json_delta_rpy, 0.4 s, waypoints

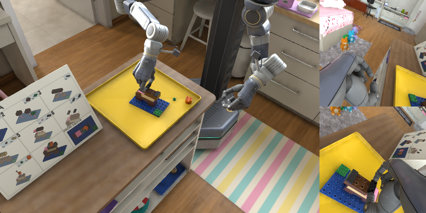R 550 11 100, -5 -1 -100, 97 22 -6, 16, tips 17 25 107, 18 67 107, 6 45 63, -10 43 56, -22 42 50. L 449 310 165, 47 -67 -58, -82 -58 -1, 4, tips 17 -33 106, 18 -61 108, 7 -43 74, -10 -41 66, -22 -40 59. Base. Camera 1109 572 916, -49 -42 -77, -68 73 3

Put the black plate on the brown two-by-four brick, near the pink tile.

{"right": {"position": {"x": 2.8, "y": 1.8, "z": -3.0}, "rotation": {"roll": 0.0, "pitch": -0.1, "yaw": -0.4}, "grip": 0.01, "thumb": {"thumb_x": 0.1, "thumb_y": 2.5, "thumb_z": -1.9}, "index": {"index_x": -0.2, "index_y": -5.2, "index_z": -1.6}, "middle": {"middle_x": 0.0, "middle_y": 0.0, "middle_z": -0.1}, "ring": {"ring_x": -0.1, "ring_y": 0.2, "ring_z": -0.1}, "little": {"little_x": 0.4, "little_y": 0.0, "little_z": -0.1}}, "left": {"position": {"x": -0.2, "y": -0.4, "z": 0.2}, "rotation": {"roll": -0.2, "pitch": -0.2, "yaw": -0.5}, "thumb": {"thumb_x": 0.0, "thumb_y": 0.1, "thumb_z": 0.0}, "index": {"index_x": 0.6, "index_y": 0.1, "index_z": -0.7}, "middle": {"middle_x": 0.0, "middle_y": -0.1, "middle_z": 0.2}, "ring": {"ring_x": 0.0, "ring_y": 0.1, "ring_z": 0.0}, "little": {"little_x": 0.7, "little_y": 0.0, "little_z": -0.1}}, "base": {"forward": 0.0, "left": -0.9, "turn_left": 0.0}}
